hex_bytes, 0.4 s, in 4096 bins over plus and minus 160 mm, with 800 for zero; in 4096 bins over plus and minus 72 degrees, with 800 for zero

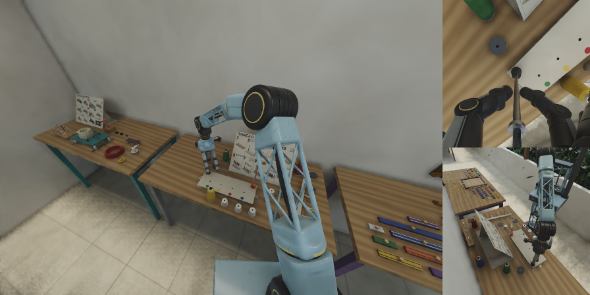R -94 686 714, 0 100 0, 34 0 -94, 12, tips 0 -18 176, 30 125 157, 0 17 178, -30 124 157. Base. Camera 827, 0 64 77, 100 0 0

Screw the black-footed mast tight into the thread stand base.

800800800800800800FFF8008B67B28007C083A8006E377B8007DA81D800800800
